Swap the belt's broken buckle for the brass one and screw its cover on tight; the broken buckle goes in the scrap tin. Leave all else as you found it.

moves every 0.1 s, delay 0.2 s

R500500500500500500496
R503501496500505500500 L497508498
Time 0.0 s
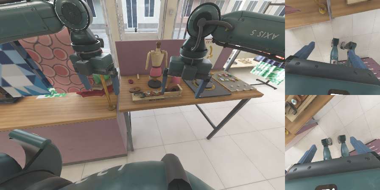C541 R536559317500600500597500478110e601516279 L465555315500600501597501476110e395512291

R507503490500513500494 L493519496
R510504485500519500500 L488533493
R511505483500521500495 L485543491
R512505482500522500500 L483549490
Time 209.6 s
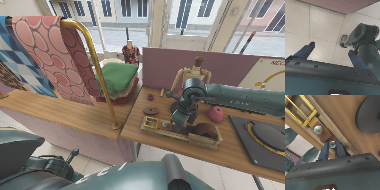C541 R542601306500600500566500575023e611542277 L427656265500600500597500476110e375546264

R500500500500556500500
R499500500500555500500
R499500500500543500500
R500500500500527500500
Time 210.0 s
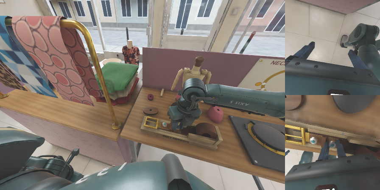C541 R542601306500600500598500519023e611543277 L426656265500600500597500476110e375546264

R500500500500520500500
R500500500500519500500
R500501500500520500500e500497500
R500501500500522500500
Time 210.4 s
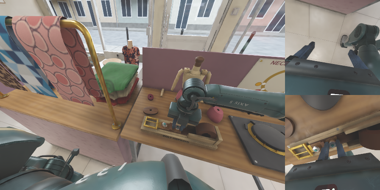C541 R542601306500600499594500465023e611543277 L427656265500600500597500476110e375546264

R500501500500534500500
R500501500500548499500
R500501500500556499500
R500501500501558499500
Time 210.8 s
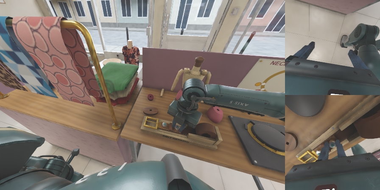C541 R542601306500600499578500438023e611543277 L426656265500600500597500476110e375546265

R500501500501556500500
R500501500500556500500
R500501500500558500500e500500500
R500501500500557499500
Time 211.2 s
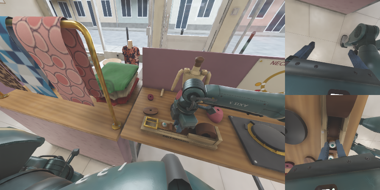C541 R542601306500600500510500401023e611544277 L427656265500600500597500476110e375546265

R500501500500557499500
R500501500501558499500
R500501500501557499500
R500501500500557499500
